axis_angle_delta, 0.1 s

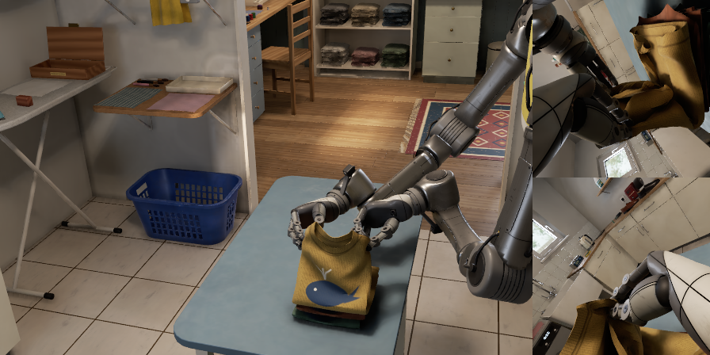R 572 187 967, -17 97 -20, 98 15 -10, 0, tips 16 39 136, 26 54 135, 10 57 137, -11 52 131. L 431 186 972, 19 96 -20, -97 22 13, 0, tips 17 -43 135, 26 -56 136, 8 -57 135, -11 -51 132. Base. Camera 220 1364 1703, 31 -85 -42, -94 -32 -5

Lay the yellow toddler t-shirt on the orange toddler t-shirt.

right position: 0.0 -0.4 -0.4; rotation: 0.98 -0.20 0.00 0.7; gripper: 0.0; thumb: 0.6 4.4 -2.2; index: -0.6 -1.9 -1.0; middle: -0.5 -1.7 -0.9; ring: 0.0 0.0 0.0
left position: 0.0 -0.5 -0.4; rotation: 0.58 0.42 0.70 0.7; thumb: 0.5 -3.8 -2.0; index: -0.7 2.4 -1.2; middle: -0.2 1.1 -0.6; ring: 0.0 0.0 0.0
base: 0.0 0.0 0.0
